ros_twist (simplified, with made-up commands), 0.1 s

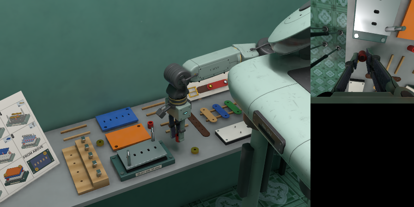R 493 213 874, 0 0 -100, 96 27 0, 21. Base. Camera -557 571 1774, 80 -21 -57, -29 -96 -5

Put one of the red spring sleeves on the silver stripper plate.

twist: {linear: {x: 0.084, y: 0.148, z: 0.154}, angular: {x: 0.02, y: 0.00, z: 0.18}}
gripper: {position: 0.012}
cmd_vel: {linear: {x: 0.000, y: 0.000}, angular: {z: 0.00}}
